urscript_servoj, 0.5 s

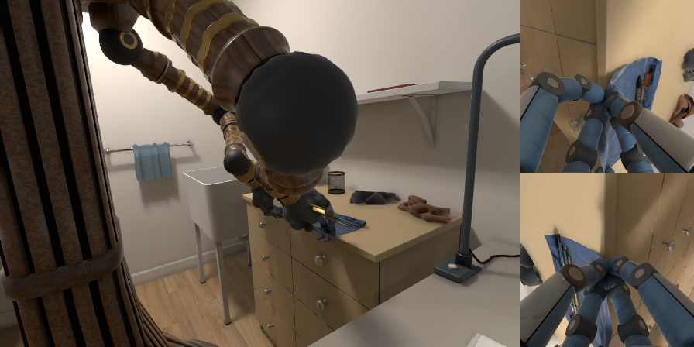R joints 83 55 -142 124 -12 -65 -55, 524 -230 167, 67 0 -74, -52 71 -47, 1, tips 0 -10 182, 12 0 183, 2 10 184, -11 -2 184. L joints 18 62 -130 113 8 -89 -15, 526 -35 176, 67 -1 -74, 53 70 47, 0, tips 0 8 183, 19 0 172, 4 -8 183, -11 0 184. Torso joints 463. Base. Camera 0 -781 494, 48 86 -18, 86 -50 -7
servoj([1.4433, 0.9522, -2.4784, 2.1572, -0.2067, -1.1270, -0.9529]) # right
rq_move(254) # right
set_thumb([0.000, -0.010, 0.182]) # right
set_index([0.012, 0.000, 0.183]) # right
set_middle([0.002, 0.010, 0.184]) # right
set_ring([-0.011, -0.002, 0.184]) # right
servoj([0.3092, 1.0873, -2.2650, 1.9661, 0.1417, -1.5598, -0.2606]) # left
rq_move(255) # left
set_thumb([0.000, 0.008, 0.183]) # left
set_index([0.019, 0.000, 0.172]) # left
set_middle([0.004, -0.008, 0.183]) # left
set_ring([-0.011, 0.000, 0.184]) # left
set_torso([0.463])
set_base([0.000, 0.000, 0.0000])

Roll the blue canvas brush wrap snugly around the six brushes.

servoj([1.4442, 0.9524, -2.4806, 2.1536, -0.2092, -1.1236, -0.9505]) # right
rq_move(255) # right
set_thumb([0.000, -0.021, 0.184]) # right
set_index([0.020, 0.000, 0.183]) # right
set_middle([0.000, 0.016, 0.186]) # right
set_ring([-0.017, 0.000, 0.186]) # right
set_thumb([0.000, -0.013, 0.172]) # left
set_index([0.018, 0.000, 0.171]) # left
set_middle([0.000, 0.018, 0.168]) # left
set_ring([0.016, 0.000, 0.168]) # left
